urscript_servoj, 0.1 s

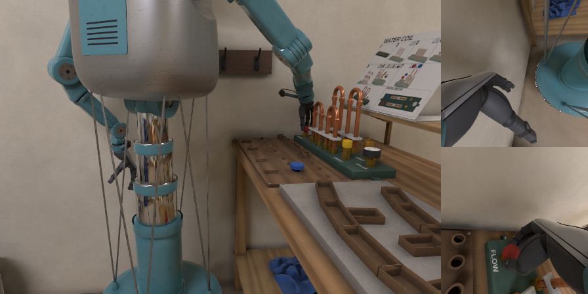R joints 42 29 -50 51 32 -36 32, 587 -322 833, 1 3 -100, 99 -12 1, 32, tips 14 21 124, 21 67 124, 3 69 124. L joints -26 15 -15 74 5 -38 17, 70 255 622, -52 0 -85, -85 0 52, 96, tips 15 12 123, 21 -106 124, 4 -106 125. Torso joints 436. Base. Camera -720 -690 1078, 83 50 -25, 52 -85 0
servoj([0.7320, 0.5006, -0.8652, 0.8837, 0.5501, -0.6289, 0.5605]) # right
rq_move(170) # right
set_thumb([0.014, 0.021, 0.124]) # right
set_index([0.021, 0.067, 0.124]) # right
set_middle([0.003, 0.069, 0.124]) # right
servoj([-0.4587, 0.2557, -0.2637, 1.3000, 0.0862, -0.6551, 0.2928]) # left
rq_move(0) # left
set_thumb([0.015, 0.012, 0.123]) # left
set_index([0.021, -0.106, 0.124]) # left
set_middle([0.004, -0.106, 0.125]) # left
set_torso([0.436])
set_base([0.000, 0.000, 0.0000])

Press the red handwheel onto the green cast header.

servoj([0.7360, 0.4991, -0.8640, 0.8709, 0.5516, -0.6239, 0.5555]) # right
rq_move(206) # right
set_thumb([0.014, 0.028, 0.122]) # right
set_index([0.021, 0.063, 0.123]) # right
set_middle([0.004, 0.067, 0.123]) # right
servoj([-0.4580, 0.2548, -0.2637, 1.3008, 0.0847, -0.6575, 0.2934]) # left
set_base([0.000, 0.000, -0.0004])
